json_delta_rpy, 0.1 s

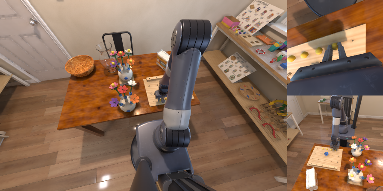R 364 -46 26, 0 0 -100, -5 100 0, 20. Base. Head -8 60. Camera 7 144 745, 50 -7 -86, -13 -99 0

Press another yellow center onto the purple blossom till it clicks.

{"arm": {"position": {"x": -0.6, "y": 1.7, "z": 7.3}, "grip": 0.00}}
